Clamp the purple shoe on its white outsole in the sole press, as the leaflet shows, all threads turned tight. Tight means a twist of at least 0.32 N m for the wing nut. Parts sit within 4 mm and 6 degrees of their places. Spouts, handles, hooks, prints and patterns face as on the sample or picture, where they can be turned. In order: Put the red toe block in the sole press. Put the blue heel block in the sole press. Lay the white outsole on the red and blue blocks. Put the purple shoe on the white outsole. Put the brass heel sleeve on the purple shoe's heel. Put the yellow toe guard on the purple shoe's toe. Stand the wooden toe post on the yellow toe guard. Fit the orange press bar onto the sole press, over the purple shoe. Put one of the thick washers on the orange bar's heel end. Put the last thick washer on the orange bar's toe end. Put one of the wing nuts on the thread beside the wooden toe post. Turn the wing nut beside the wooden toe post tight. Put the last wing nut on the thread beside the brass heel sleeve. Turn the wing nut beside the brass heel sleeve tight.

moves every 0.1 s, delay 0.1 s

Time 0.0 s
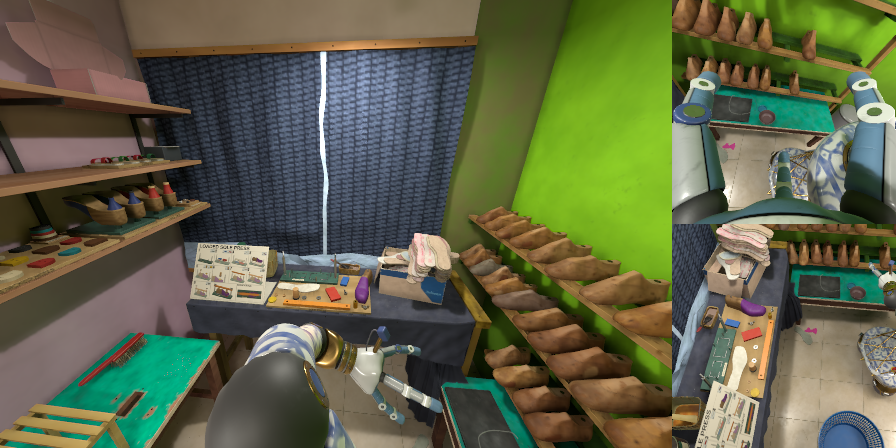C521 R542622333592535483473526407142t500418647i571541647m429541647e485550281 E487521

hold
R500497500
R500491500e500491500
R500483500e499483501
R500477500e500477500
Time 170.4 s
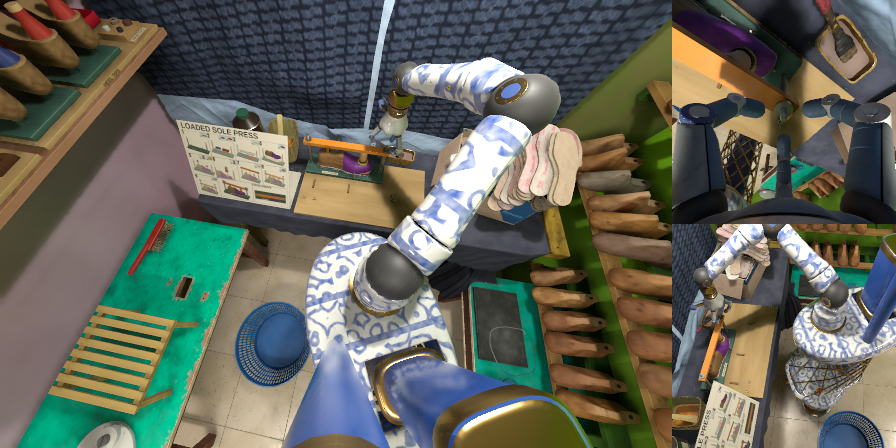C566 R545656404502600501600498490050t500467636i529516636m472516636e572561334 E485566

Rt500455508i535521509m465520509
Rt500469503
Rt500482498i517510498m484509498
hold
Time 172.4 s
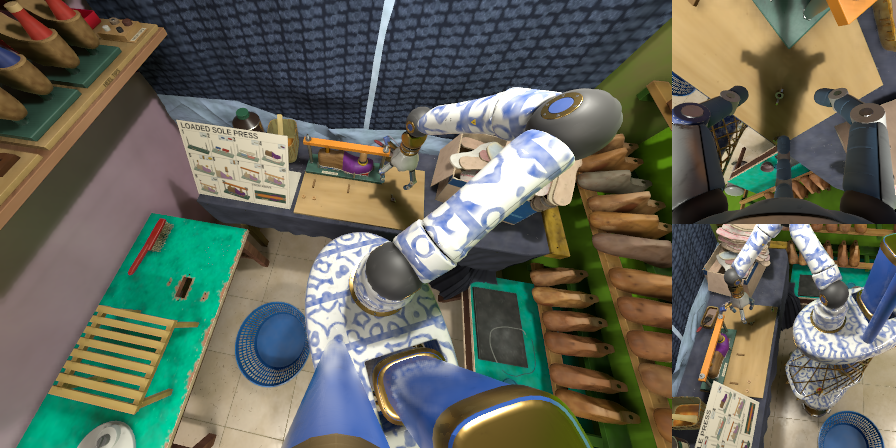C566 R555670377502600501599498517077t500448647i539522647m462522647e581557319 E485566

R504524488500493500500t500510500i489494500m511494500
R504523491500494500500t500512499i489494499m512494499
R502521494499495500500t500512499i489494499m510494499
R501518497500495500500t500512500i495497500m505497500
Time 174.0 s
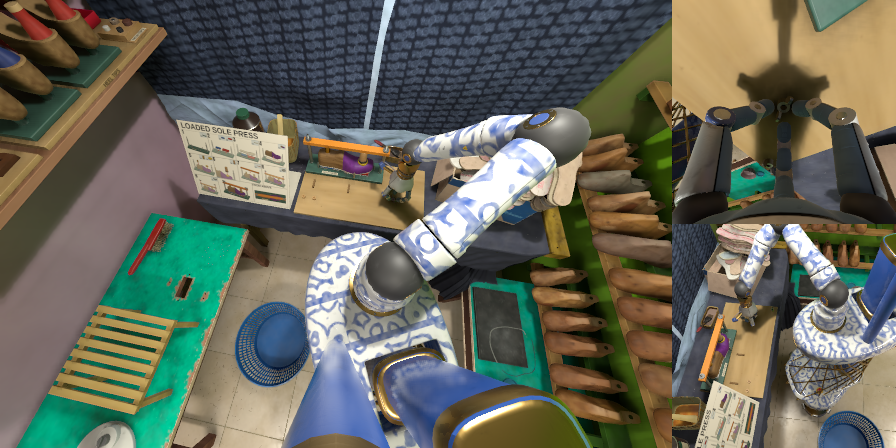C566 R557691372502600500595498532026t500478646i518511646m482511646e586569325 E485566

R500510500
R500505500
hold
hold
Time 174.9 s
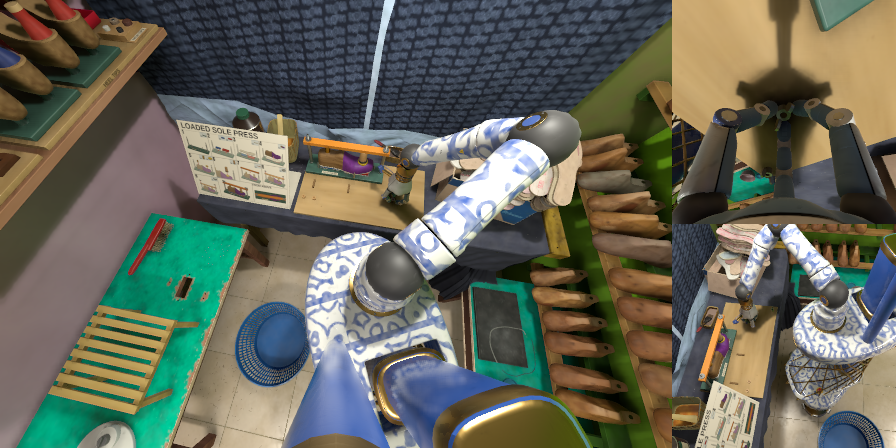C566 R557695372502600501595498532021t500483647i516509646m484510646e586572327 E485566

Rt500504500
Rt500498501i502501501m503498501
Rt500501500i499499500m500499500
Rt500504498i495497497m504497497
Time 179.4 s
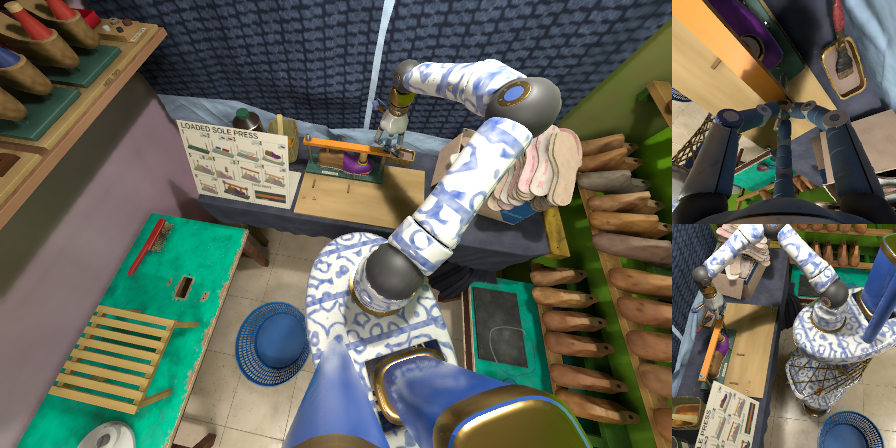C566 R545655404502600501598498518012t500485646i512508646m488507646e573563334 E485566

hold
Rt499506497i496495498m504496498
Rt500502499i499498499m501499499
Rt500499500i501500500m499500500
Rt500499500i501501500m499501500
Rt500498500i502501500m498501500
Rt500498500i503501500m498501500
Rt500495500i505502500m495502500
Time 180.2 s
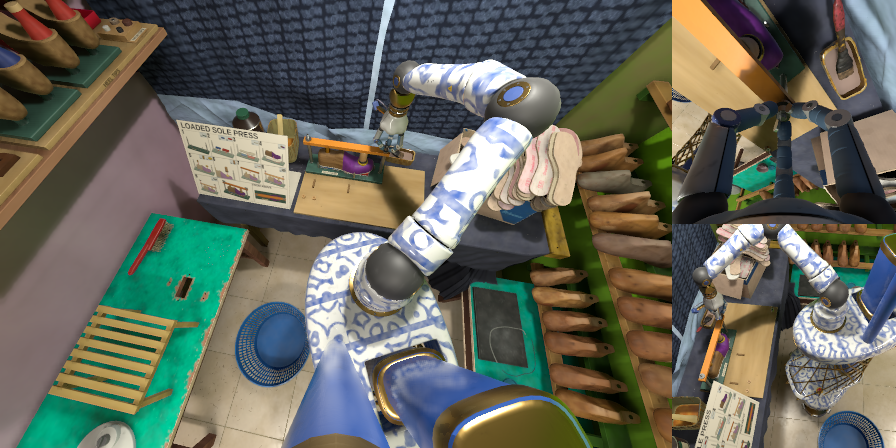C566 R545656404502600501598498518017t500483646i513509645m487508646e573563334 E485566

R500500500i505502501m495502501
Rm496502501
R500500500i503501501
Rt500499500
Rm499501500
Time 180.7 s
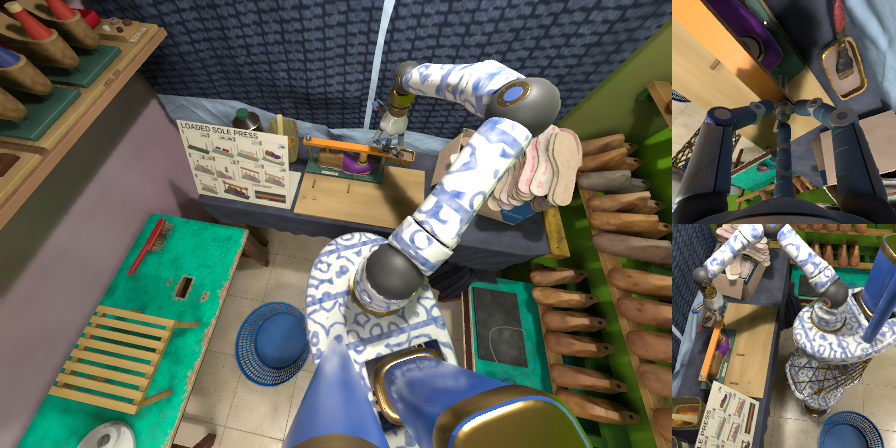C566 R545656404502600501598498518027t500478646i519511646m482511646e573563334 E485566

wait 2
R502496509
R505494517
R510496516
R515498511
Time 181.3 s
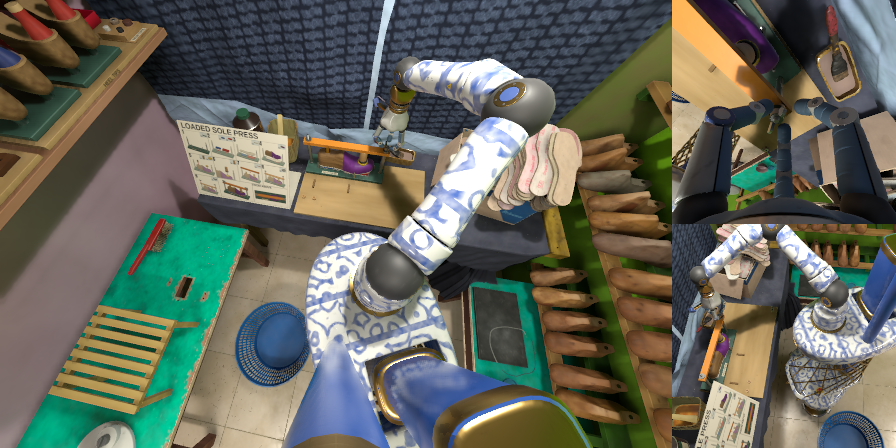C566 R546654408502600501598498518029t500478646i519511646m481511646e572564335 E485566

R518499504
R518498499500501500500
R509492496500504500500t500503499
R496485494500508500500t500504499
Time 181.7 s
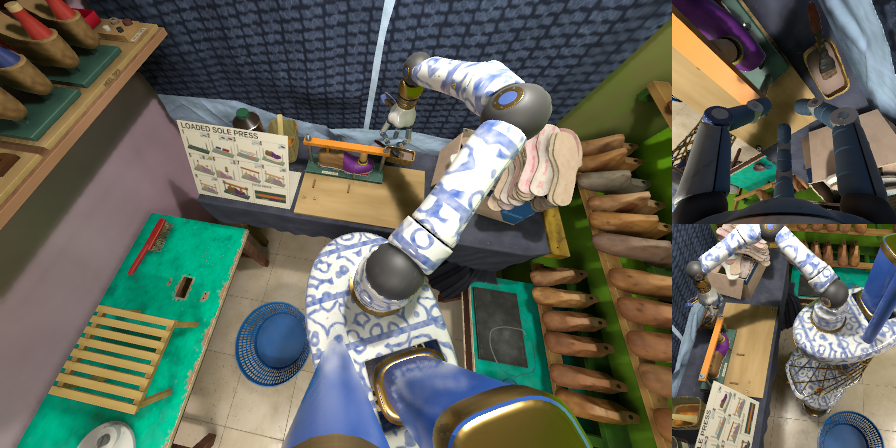C566 R553654410501600501598498517030t500475647i519511646m481511646e574566335 E485566

R477488489500509500500t500504499
R466496485500509500500t500502500
R473508488500509500500t500500501
R488515495500513500500t500499500
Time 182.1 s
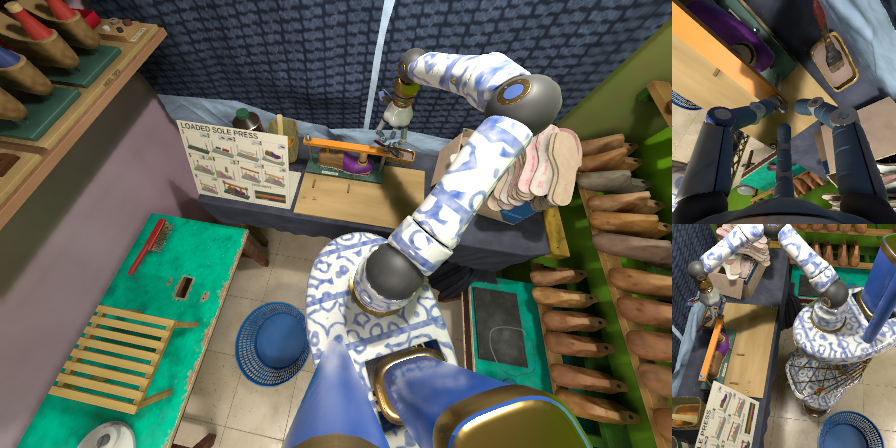C566 R546650406502600501600498505028t500479646i519511646m481511646e571561333 E485566

R498511501500529500500t500499500
R501504504500546500500
R502500505500555500500
R503500504500556501500
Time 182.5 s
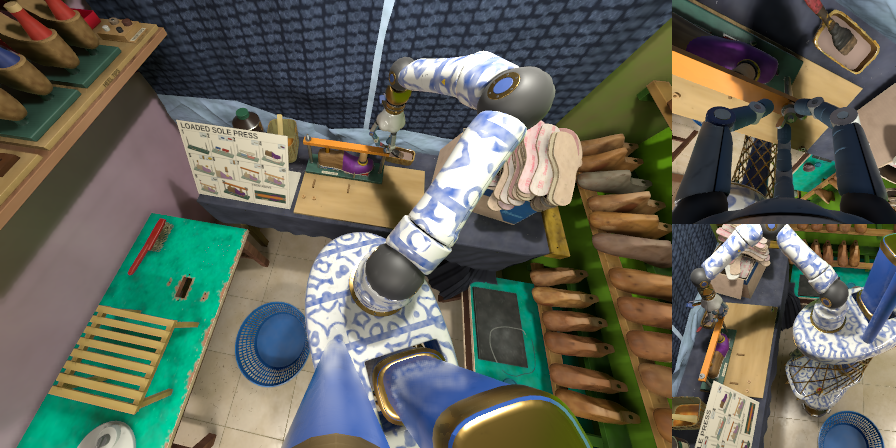C566 R543654405502600501593498465029t500478647i519511646m481512646e567559335 E485566

R504500504500557500500m500498500
R505500503500557500500
R505499502500556500500i499502500m500497500
R505500501500557500500m500496500e494496499
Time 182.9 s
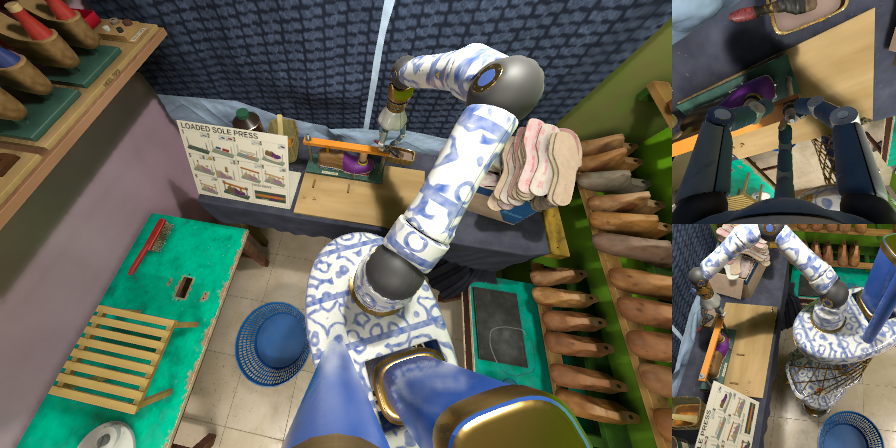C566 R544654407502600501537500407030t500478647i520510646m480513647e562556336 E485566

R505500500500557500500e497497498
R505500500500549500500e502500499
R508499509500510500500m501496499e510510503
R512500517500469500500m501495499e516520508
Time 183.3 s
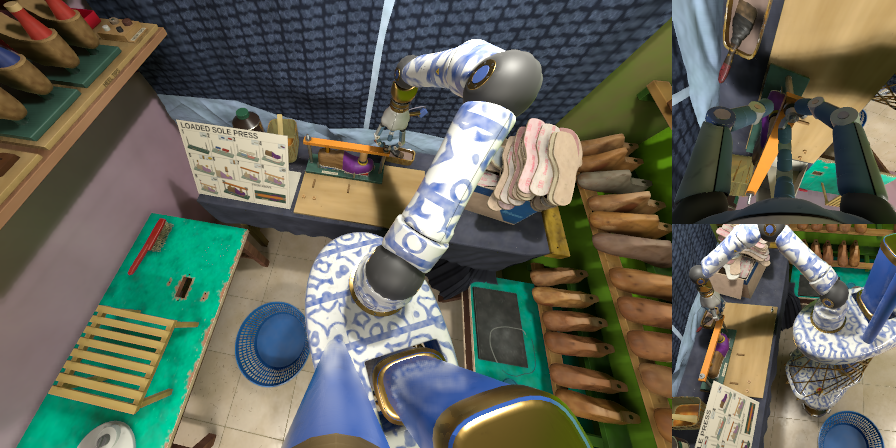C566 R546654407501600501460501409030t500478647i520511646m480513647e560555336 E485566

R515501515500448500500
R514499507501443499500i500499500
R507492500501442499500m504497498
R496485494500443500500
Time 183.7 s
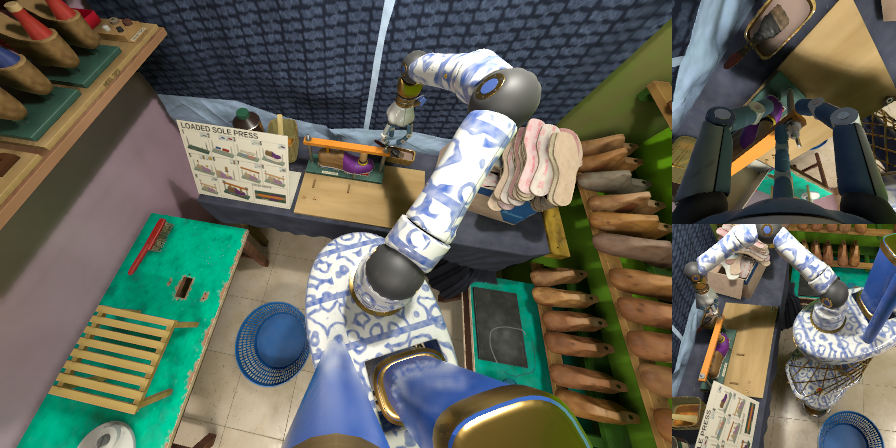C566 R552654412501600501519500402031t500478647i519512646m477509647e567562337 E485566

R481488484500443500500m504500499
R471496476500443500500m502504500
R476508482500443500500m500504501
R489515493500451500500m499504501
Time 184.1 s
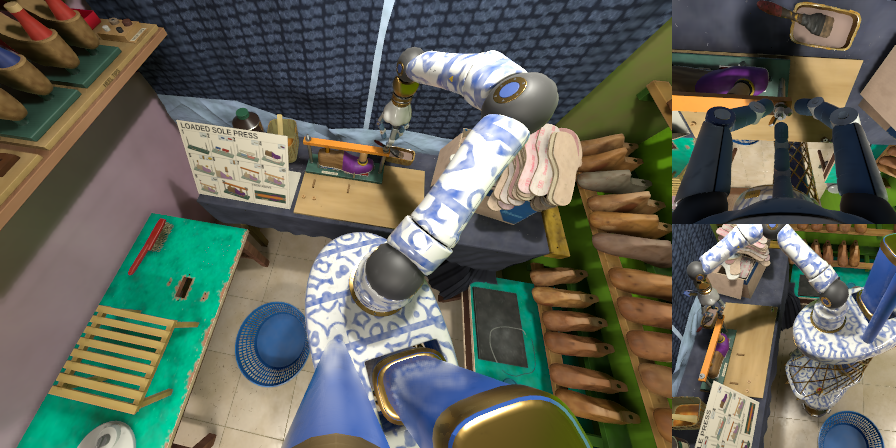C566 R545650406502600501586499449027t500478647i519511646m481507646e571561334 E485566

R498512501499490500500
R501504504500532501500
R502500504500552501500
R503500504500557500500
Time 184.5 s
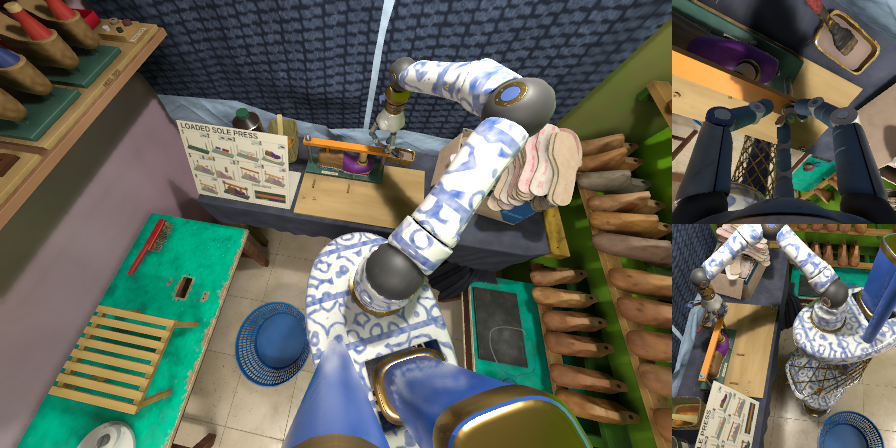C566 R543654405502600501594499465028t500478647i519511646m481511646e572563335 E485566

R504500504500557500500
R504500503500557500500
R505499502500558500500
R505500501500558500500i500501500
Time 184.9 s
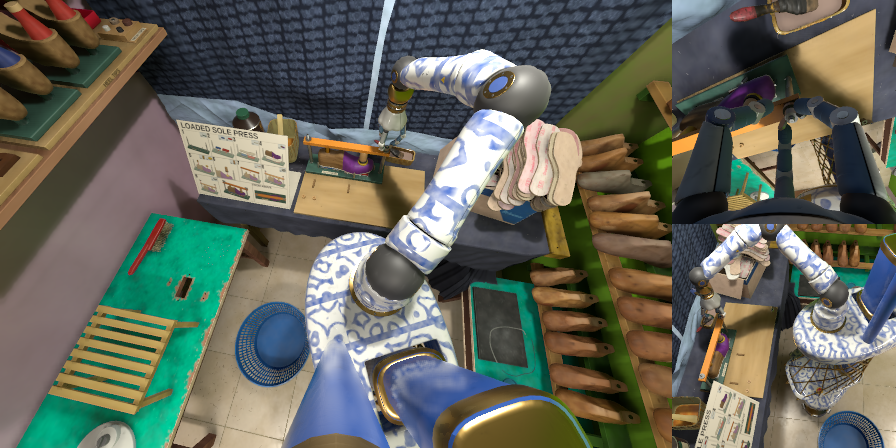C566 R544654407501600501537500407030t500478647i520510646m480513647e566559336 E485566

R505500499500557500500m501497499
R506499500500549500500i499502500
R508500509500510500500m501496499
R512500517500468500500
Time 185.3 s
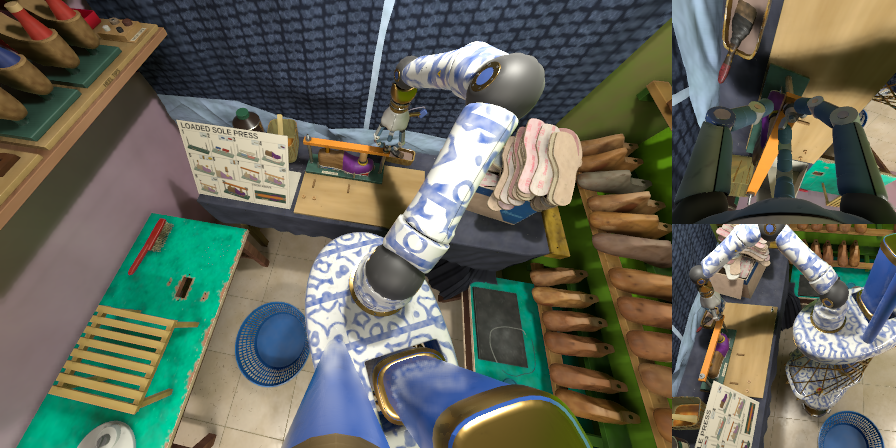C566 R546654407501600501459501409030t500478647i520511647m480513647e561555336 E485566

R516500515500447500500i500499500m501495499
R515499508501443499500m502495499
R506492500501443499500
R496485494500443500500m506499499
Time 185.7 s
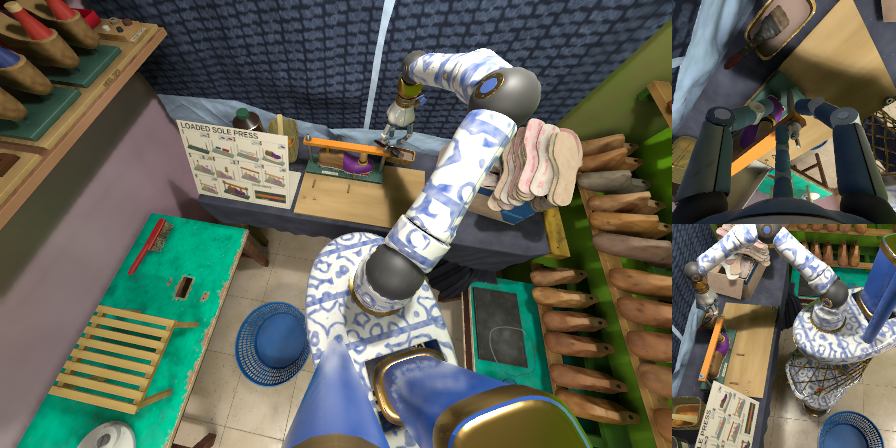C566 R552654412501600501519500402031t500478647i519512646m477509647e567562337 E485566

R481488483500443500500m505500499
R470496476500442500500m503504500
R476508482500443500500m500503500
R489515493500451500500m499504501
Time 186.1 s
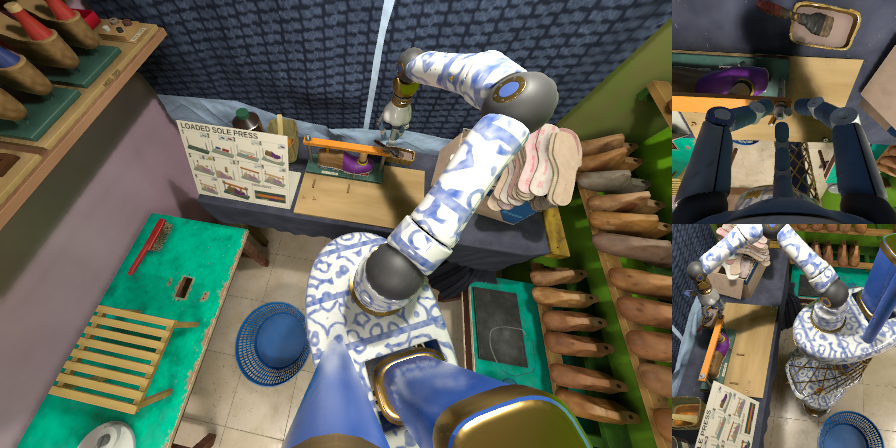C566 R545650406502600501586499449027t500478647i519511646m482508646e571561334 E485566

R499512501500490500500
R500504504500531501500
R501500505500553501500
R503500504499558500500m499500500
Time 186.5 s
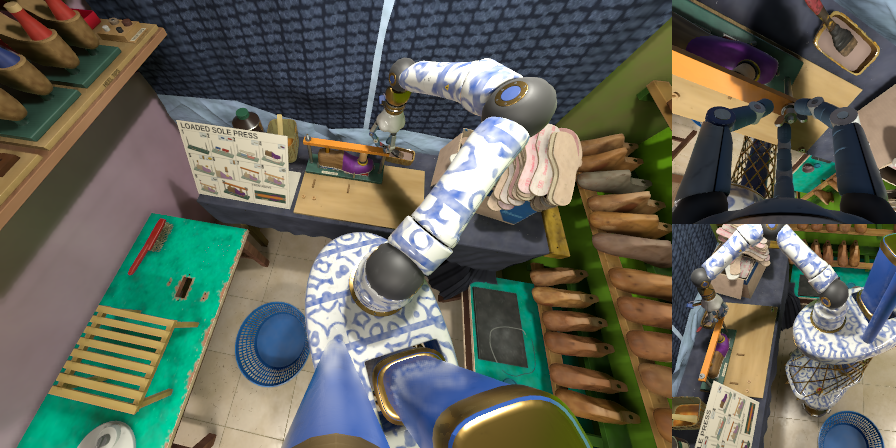C566 R543654405502600501594499466028t500478647i519511646m481511647e572563335 E485566

R504499504500558500500
R504500503500556500500i500501500
R505500501500557500500m500497499
R505499500500557500500
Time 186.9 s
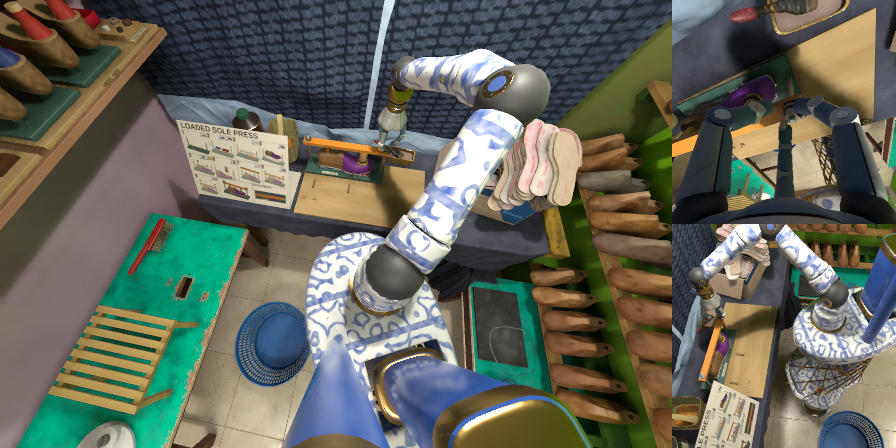C566 R544654407502600501537500407030t500478647i520510646m480514647e566559336 E485566

R505499500500557500500m500497499
R506499501500550500500i499502500m500496499
R509500509500511500500
R513500517500469500500
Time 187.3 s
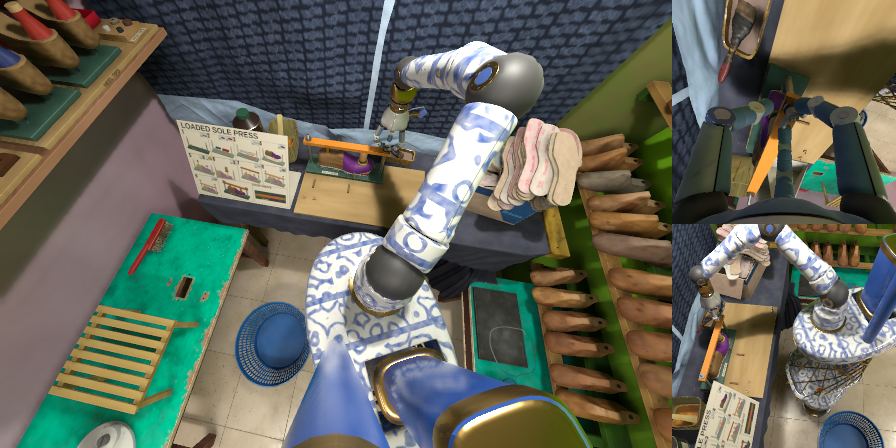C566 R546654407501600501459501409030t500478647i520511647m480513647e561555336 E485566

R515501515500447500500i500499500m501495499
R514499507501443500500i500499500m503495499
R506491499501442499500
R497484494501442499500m506498499
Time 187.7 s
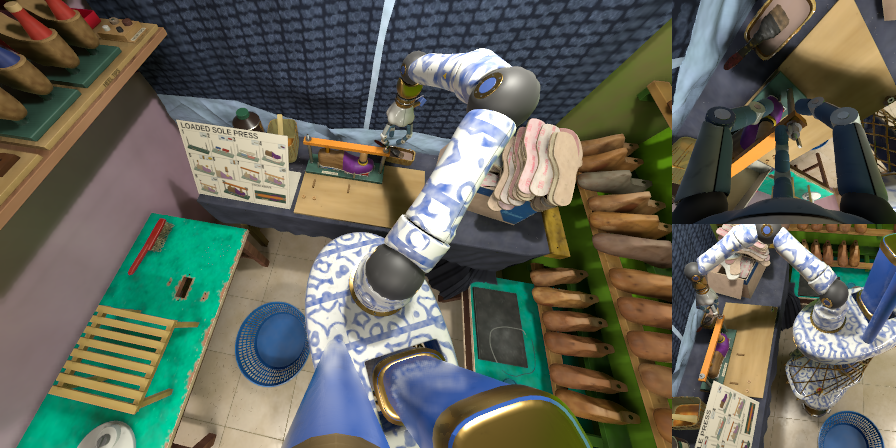C566 R552654412501600501518500402031t500478647i519511646m476509647e567562338 E485566

R481488484500443500500m505500499
R470497477500443500500m503504500
R476508482500443500500m500504501
R489515492500447500500m499504501
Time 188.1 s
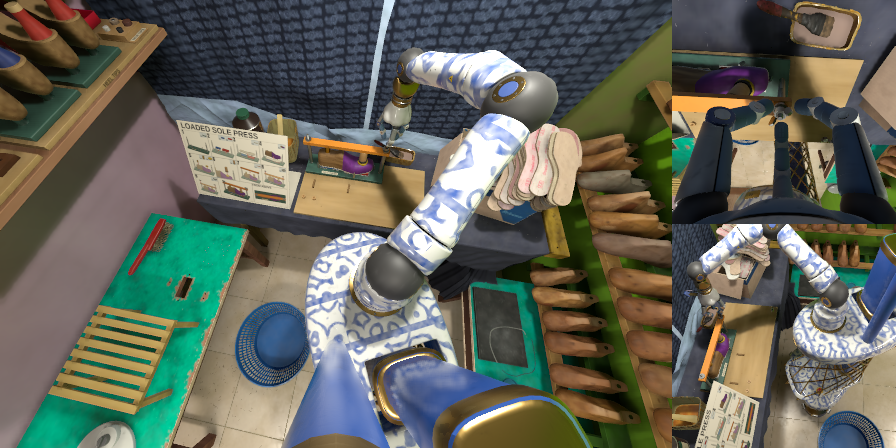C566 R545650406502600501586499449027t500478647i519511646m482507646e571561334 E485566

R498512498499466500500
hold
R499500500
hold
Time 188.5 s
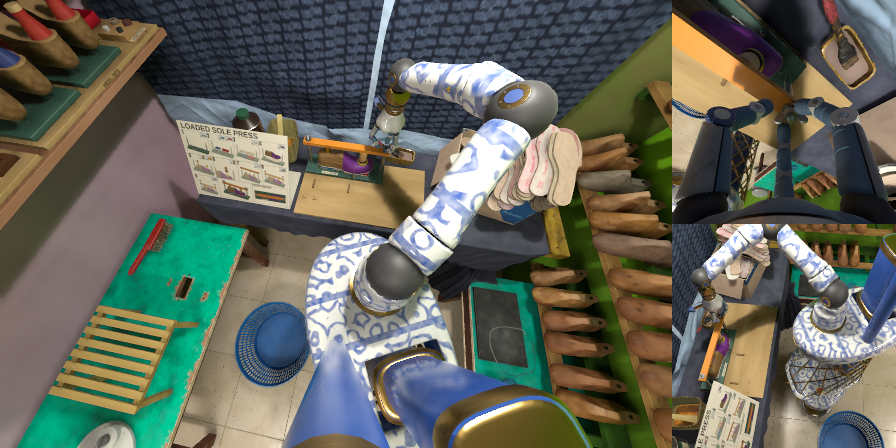C566 R542654404502600501600498497028t500478647i519511646m481511647e574564334 E485566

R501500500500504500500
R501500502500523500500
R501500504500544500500
R502500505500555500500
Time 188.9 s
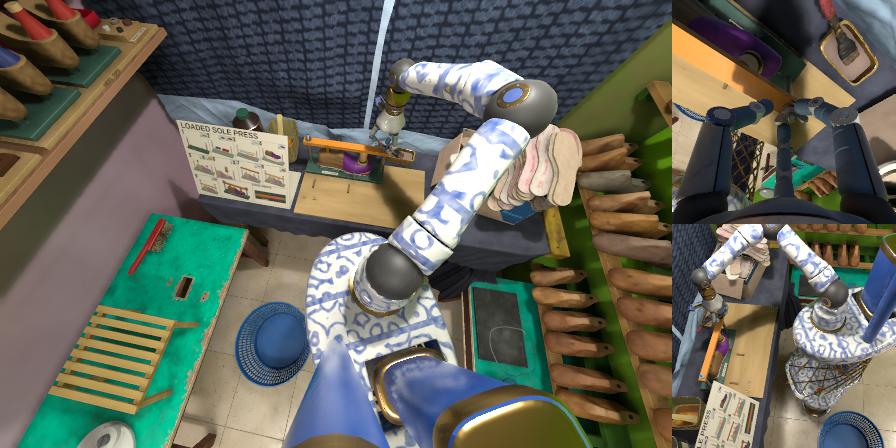C566 R543655405502600501599498483028t500478647i519511646m481511647e573564335 E485566

R503500504500557500500
R504499503500557500500
R505500503500557500500
R505500502500558500500
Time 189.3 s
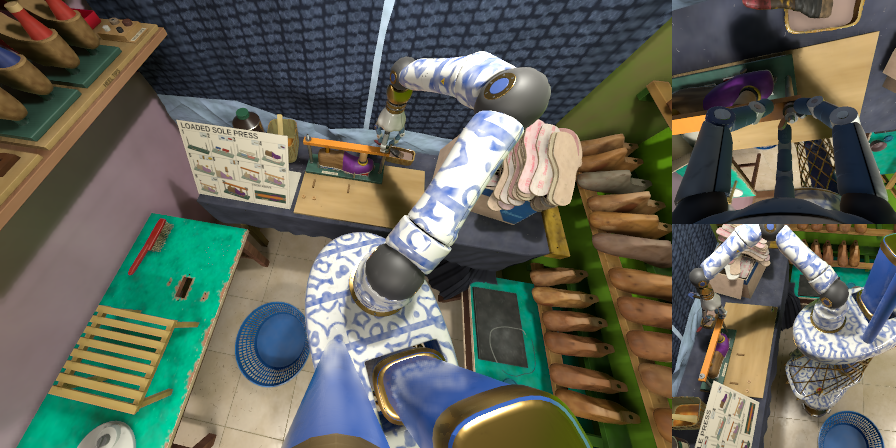C566 R544655406502600500555499417029t500478647i520510646m480513647e567560336 E485566

R505499500500557500500i499502500m500498499e490493499
R505500499500557500500m500497499
R506500500500549500500
R509499509500511500500i499502500
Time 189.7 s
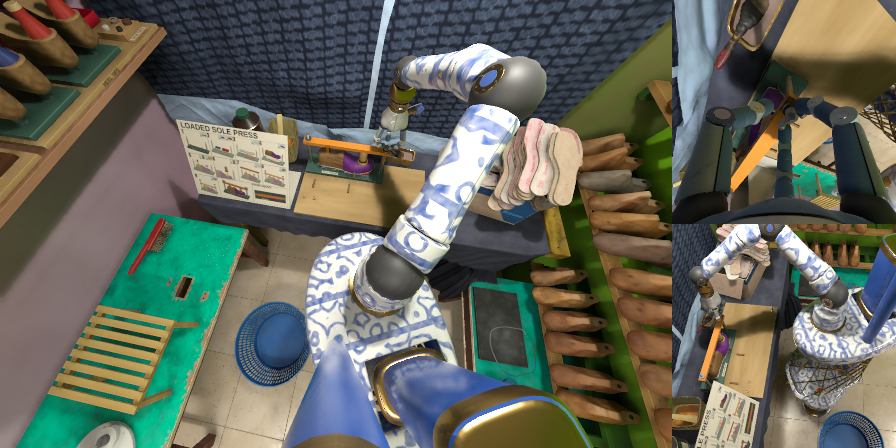C566 R546654407501600500475501403029t500478647i520510647m480513647e562556335 E485566

R512499517500469500500
R515501516500447500500m501496499
R514500508501443500500i501499500m503495499
R507491499501443500500m505496499
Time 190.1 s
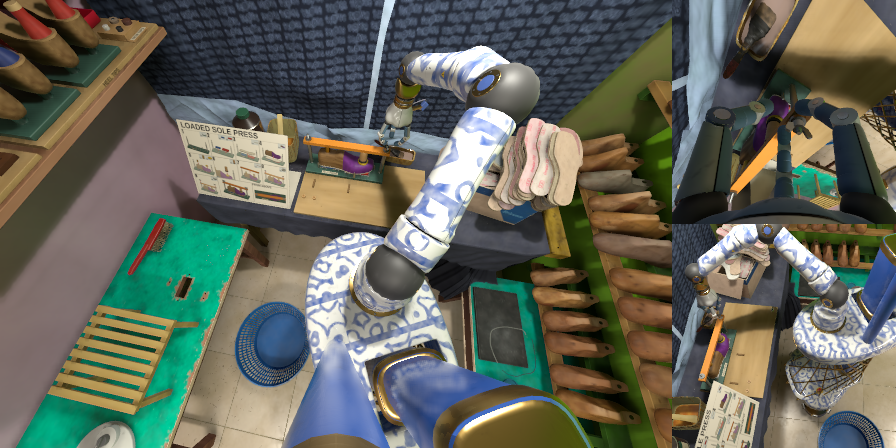C566 R550654411501600500497500400031t500478647i519512647m477512647e565561338 E485566

R497484494501443499500m507498498
R481487484501442499500m506500499
R470496476500442500500m503504500
R476508482499442500500m499503501
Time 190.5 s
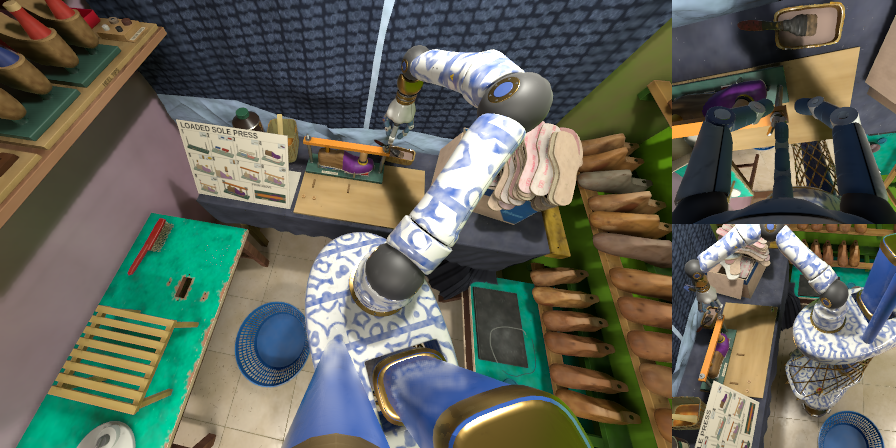C566 R549650409502600501572500431027t500478647i520511647m482508646e570561335 E485566

R489516493500451500500
R498513500500490501500m498502501
R501504503500532501500
R502500505500553500500
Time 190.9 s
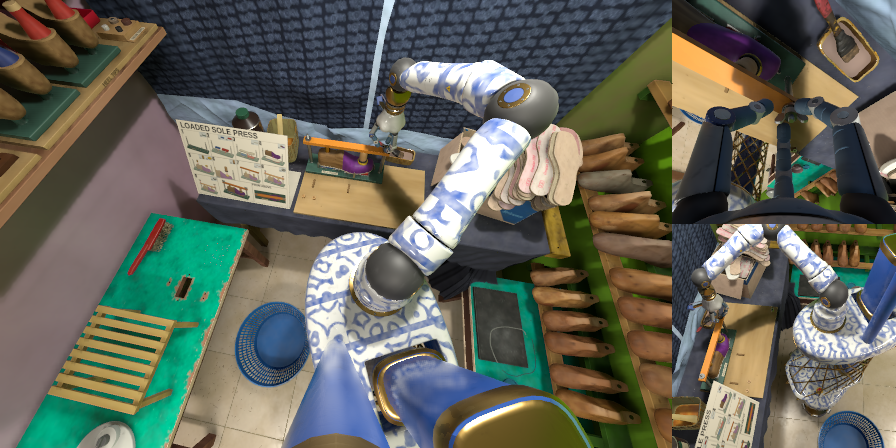C566 R542654404502600501598499481028t500478647i520511647m481510647e573564334 E485566

R503500504499557500500
R504499504500557500500
R505499503500556500500i499501500
R505500502500557500500m500498499
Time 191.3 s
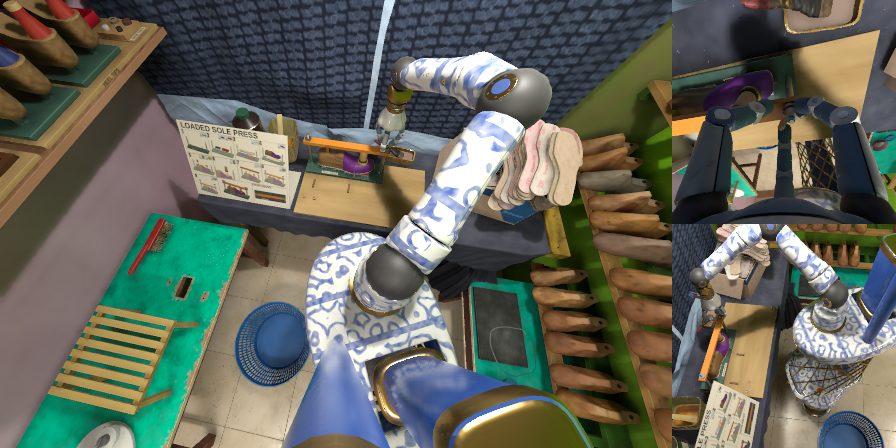C566 R544654406501600501555500416030t500478647i520510647m480513647e567560335 E485566

R505500501500558500500m501498499
R505499499500557500500i499502500m501497499
R506499500500549500500
R508500509500511500500
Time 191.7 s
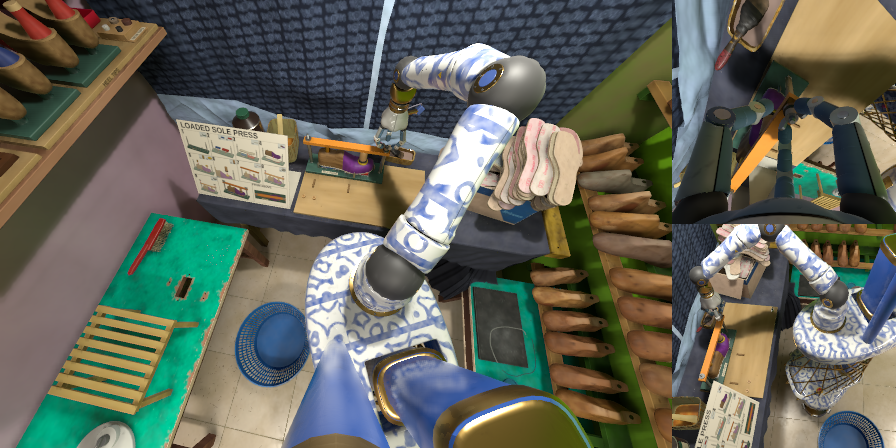C566 R546654407501600501475501403030t500478647i520510647m480513647e562556335 E485566

R512500517500468500500i499501500m501496499
R515501515500447500500
R515499507500444500500i500499500m502495498
R507490500501442499500m504496498
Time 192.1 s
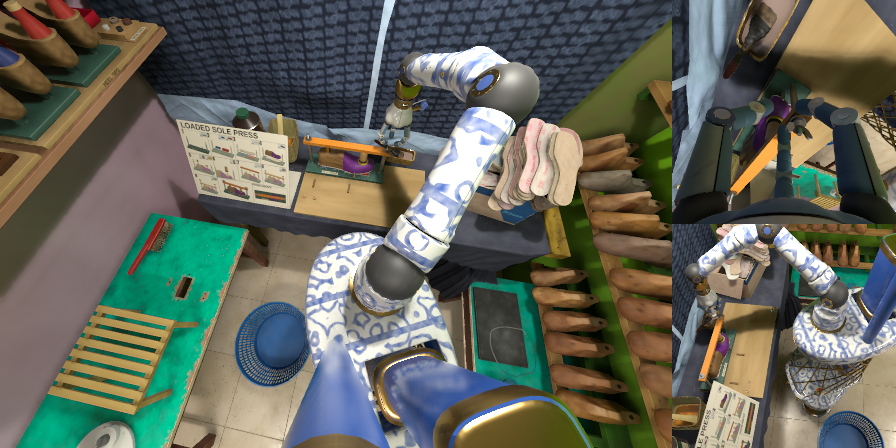C566 R550654411501600500497500400031t500478647i519512647m477512647e565561338 E485566

R496483494501443500500m506498498
R481487484500443500500m505500499
R471497477500443500500m502503500
R476509482500443500500m500504501
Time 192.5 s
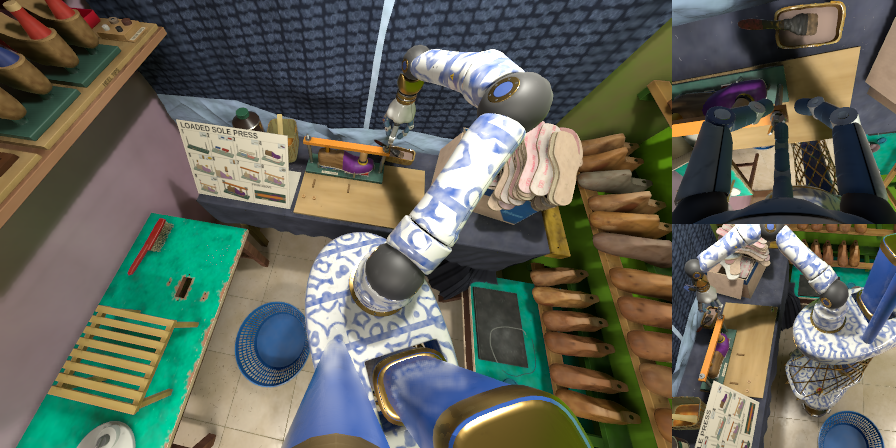C566 R549650409501600501573500431027t500478647i519511647m481507645e570561335 E485566

R489516492500450500500m499504501
R498513501500489500500
R500505504500532501500
R501500504500553501500
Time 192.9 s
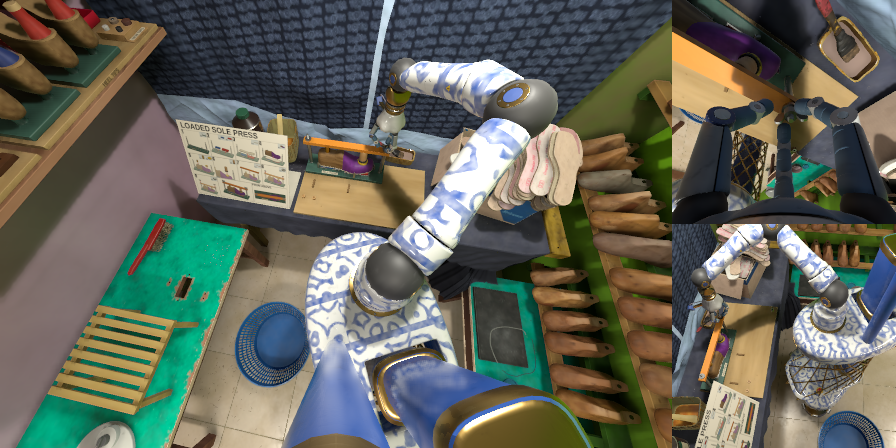C566 R542655405502600501598498481028t500478647i519511647m481511646e572564334 E485566

R504499504500557500500
R505499504500557500500
R505500503500557500500
R505500502500557500500i500502500m501498500
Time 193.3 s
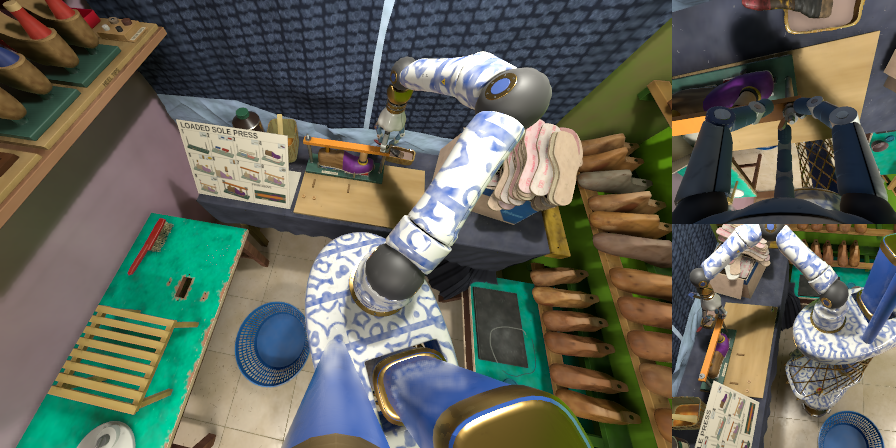C566 R544655406501600501555500416029t500478647i520510647m480513647e567560335 E485566

R505499501500557500500
R505499499500558500500m501497500
R506500500500550500500i499502500
R509500509499510500500m501496499
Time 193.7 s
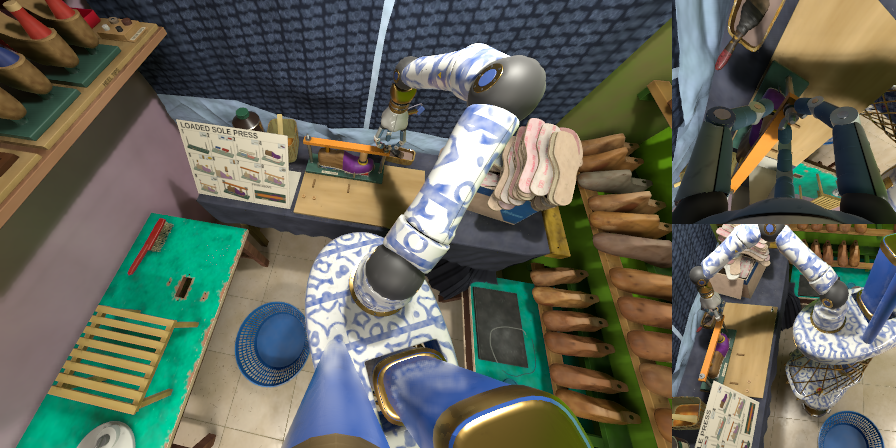C566 R546654407501600501474501403030t500478647i520511647m480513647e562556335 E485566

R513500517500468500500
R515501515500447500500i500499500
R514499507501443500500m503495499
R506490500501443499500m505497498
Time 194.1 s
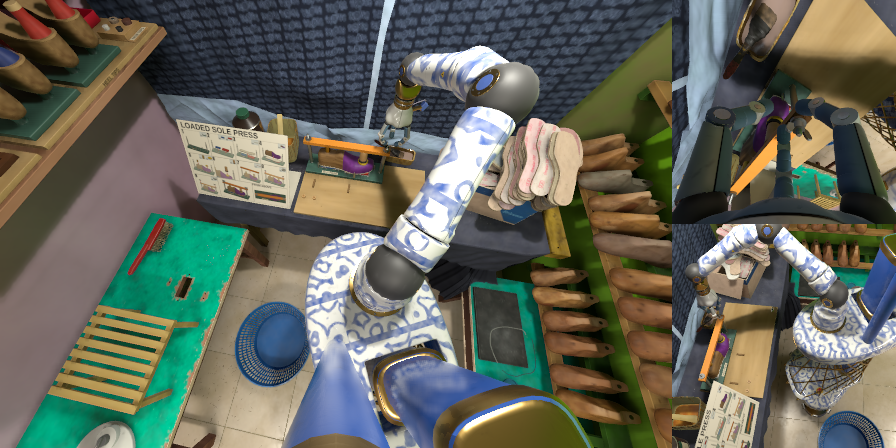C566 R550654411501600500497500400031t500478647i519512647m477511648e565561338 E485566

R496483494501443499500
R481486484500442500500m505500498
R471496477500443500500m502503500
R477509482500443500500m499503501
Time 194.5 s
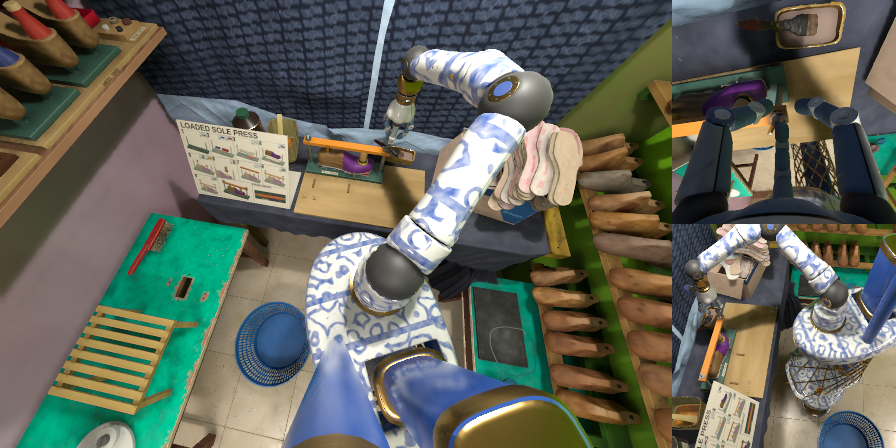C566 R549650409501600501573500431027t500478647i520511647m482508646e570561335 E485566

R489516492500450500500
R498513501500489500500m498502501
R500505504500532501500
R501500504499553501500
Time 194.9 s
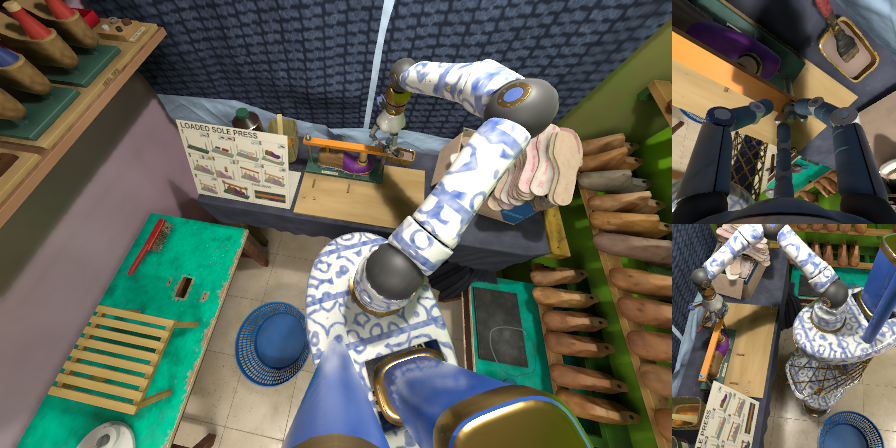C566 R542655405502600501598498481028t500478647i520511647m481510646e572563334 E485566

R504500504499557500500
R505500504500557500500
R505500503500557500500
R505499502500557500500
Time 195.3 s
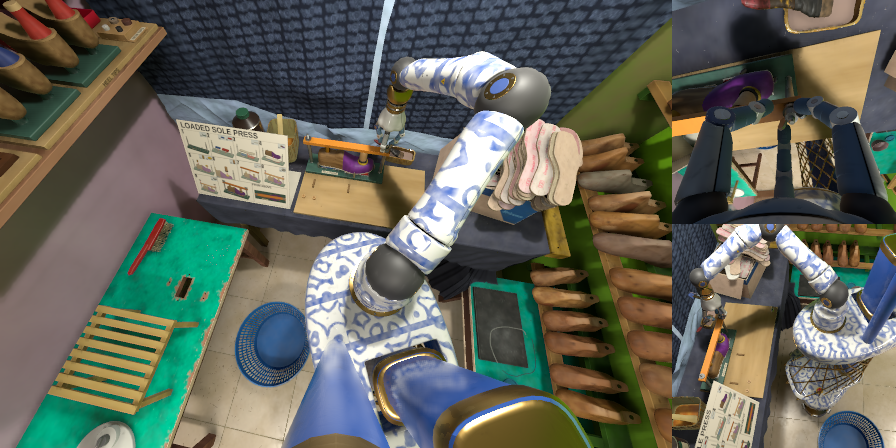C566 R544655406501600501555500416029t500478647i520510646m480512647e567560335 E485566

R505499501500557500500i500502500m501499499
R505500500500557500500m502498499
R506500500500549500500
R509500509500511499500i499502500
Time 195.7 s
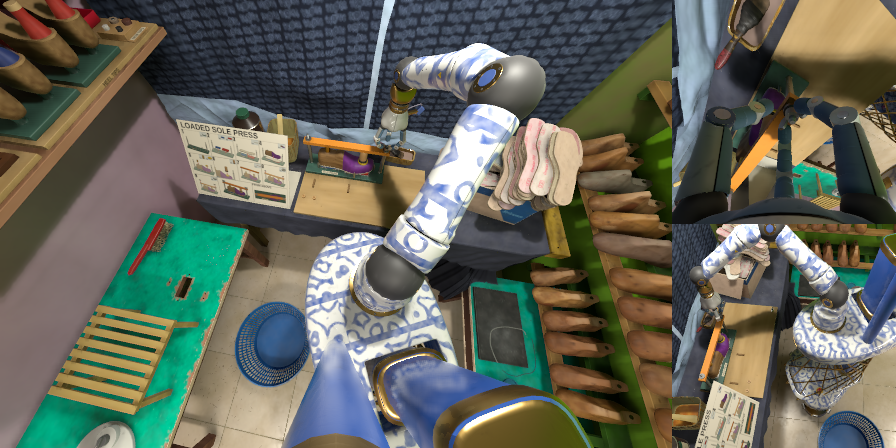C566 R546655407501600501475501403030t500478647i520511646m480513647e562556336 E485566

R512499517500469499500m502497499
R515500515500447500500i499500500m502495499
R514499507500443500500i500499500
R507490499500443500500m504496498
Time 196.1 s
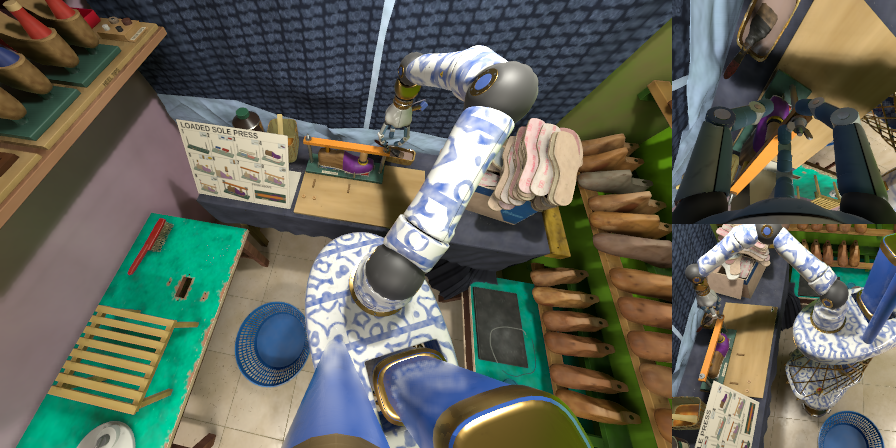C566 R550654411501600500498501400031t500478647i519512646m478512647e565560338 E485566

R496483494500443500500m506498498
R481486484501443500500m505500499
R470496477501443500500m501503501
R476509482500443500500m499503501
